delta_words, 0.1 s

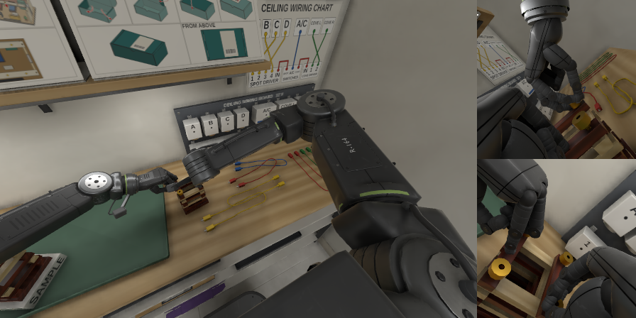R -138 443 333, 0 100 -1, -42 1 91, 0, tips 9 34 102, 18 37 100, 6 57 105, -8 36 47, -18 35 42. L -218 449 327, 41 87 26, -74 48 -47, 0, tips 17 -37 68, 14 -42 105, 5 -37 63, -8 -34 56, -19 -33 50. Base. Head -25 44. Camera 565, 0 69 72, 100 0 0

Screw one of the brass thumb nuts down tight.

R left 1 away 5 cw 20 tipright 1 close 1t510527484i500503501m498473486r500499500l501499500 L left 1 down 16 near 1 tipnear 1 tipleft 1i505523487m500500500r500500500l500500500
